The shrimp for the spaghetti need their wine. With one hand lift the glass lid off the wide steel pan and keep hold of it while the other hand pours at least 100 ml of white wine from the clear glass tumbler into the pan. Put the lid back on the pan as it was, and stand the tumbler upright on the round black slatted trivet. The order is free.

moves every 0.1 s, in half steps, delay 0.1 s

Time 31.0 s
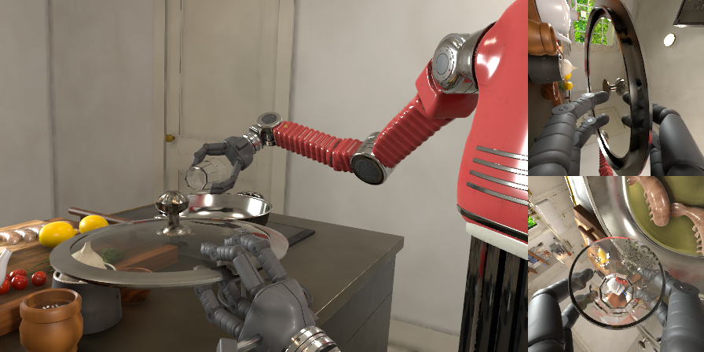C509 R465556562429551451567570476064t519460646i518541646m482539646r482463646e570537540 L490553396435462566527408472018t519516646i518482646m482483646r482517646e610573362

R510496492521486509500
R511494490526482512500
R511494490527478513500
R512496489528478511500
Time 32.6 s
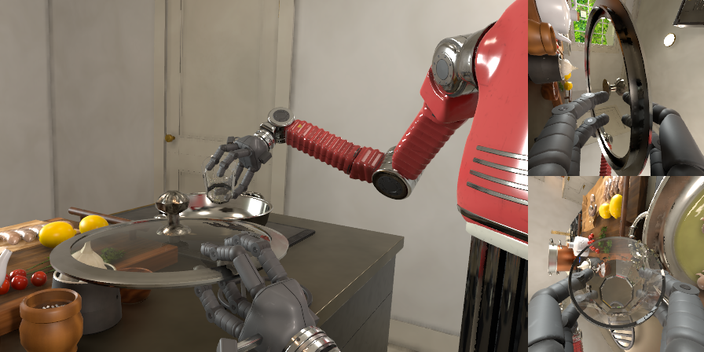C509 R478554536440555441514579559064t519460646i518541646m482539646r482463646e584545536 L490553396435461566527408472018t519516646i518482646m482483646r482517646e610572362

R526494448515470517500
R526498448514470519500
R525502447514470519500e512518481
R524508449516472520500
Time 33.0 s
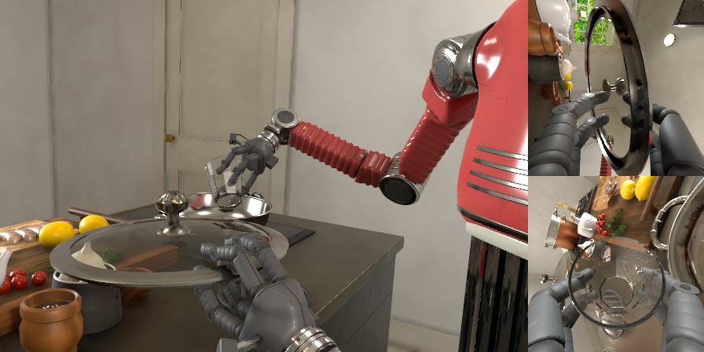C509 R483555525446554436491572569064t519460646i518541646m482539646r482463646e587548533 L490553396435461566527408472018t519516646i518482646m482483646r482517646e610572362

R523510446516470520500
R524512449514470519500
R524512449516470520500
R525512450516472520500
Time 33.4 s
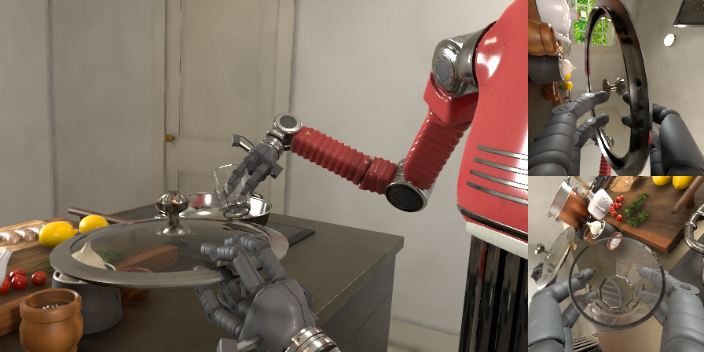C509 R488558514453555431466560572064t519460646i518541646m482539646r482463646e590551530 L490553396435461566527408472018t519516646i518482646m482483646r482517646e610572362

R525512447516470520500
R525512447515470517500
R525512447515470517500
R524512449516470520500
